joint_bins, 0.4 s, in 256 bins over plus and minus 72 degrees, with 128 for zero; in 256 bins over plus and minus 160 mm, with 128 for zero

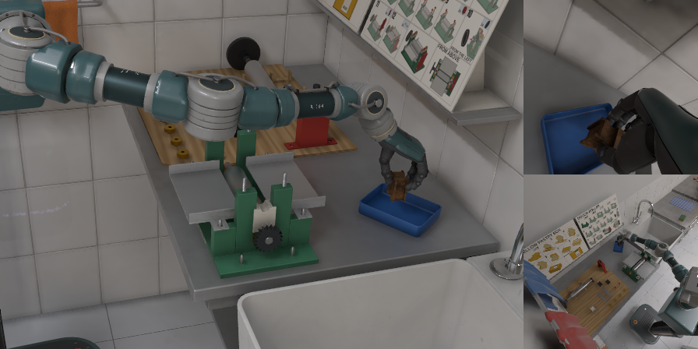R joints 81 33 -87 42 69 -49 30, 782 -310 945, 1 2 -100, 97 -23 1, 25, tips 15 28 124, 21 67 125, 4 68 125, -12 61 121, -28 65 109. Torso joints 723. Base. Camera -5 -1449 1739, 33 79 -51, 93 -35 6

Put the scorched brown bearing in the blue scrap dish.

123 125 129 123 128 133 126 26 128 128 128 128 128 128 128 128 128 128 128 128 128 128 128 128 128 128 128
